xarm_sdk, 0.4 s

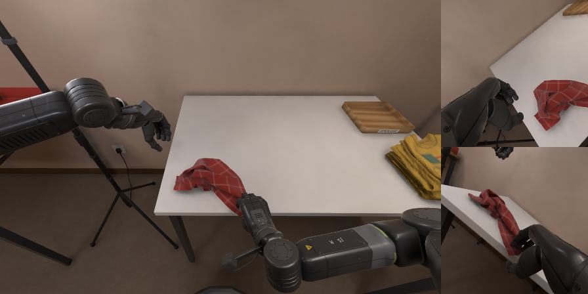R 367 -68 785, 39 11 -91, 90 17 40, 35, tips 15 22 124, 21 71 126, 4 73 126, -13 72 122, -28 74 109. L 502 171 963, -5 -17 -98, -97 26 0, 29, tips 15 -25 124, 21 -69 125, 4 -69 126, -12 -70 122, -28 -72 109. Base. Head 0 42. Camera 110 1 1349, 70 0 -72, 0 -100 0
right.set_servo_cartesian([367.3, -67.6, 784.8, 156.2, -1.8, 101.7])
right.set_gripper_position(308)
right.move_thumb(15.1, 22.3, 124.0)
right.move_index(21.5, 71.1, 125.7)
right.move_middle(3.9, 73.0, 125.9)
right.move_ring(-12.7, 71.9, 121.9)
right.move_little(-27.8, 73.7, 108.9)
left.set_servo_cartesian([502.3, 171.1, 962.6, 179.9, -10.1, -104.9])
left.set_gripper_position(258)
left.move_thumb(15.3, -25.0, 124.0)
left.move_index(20.8, -69.1, 125.3)
left.move_middle(3.9, -69.2, 125.5)
left.move_ring(-12.3, -70.2, 121.5)
left.move_little(-27.5, -72.0, 109.4)
base.move(0.0, 0.0, 0.0)
head.move(0.0, 41.9)

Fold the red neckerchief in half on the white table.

right.set_servo_cartesian([357.6, -69.6, 779.0, 148.1, -1.6, 102.0])
right.set_gripper_position(288)
right.move_thumb(15.3, 22.4, 124.0)
right.move_middle(3.5, 69.8, 125.7)
right.move_ring(-12.7, 72.0, 121.9)
right.move_little(-27.9, 72.9, 109.1)
left.set_servo_cartesian([502.3, 171.0, 962.6, 179.8, -10.0, -104.8])
left.set_gripper_position(261)
left.move_thumb(15.3, -24.6, 123.9)
left.move_index(20.8, -69.5, 125.2)
left.move_middle(3.9, -69.3, 125.7)
left.move_ring(-12.3, -70.5, 121.6)
left.move_little(-27.4, -72.1, 109.4)
base.move(0.0, 0.1, 0.0)
head.move(-0.2, 41.9)
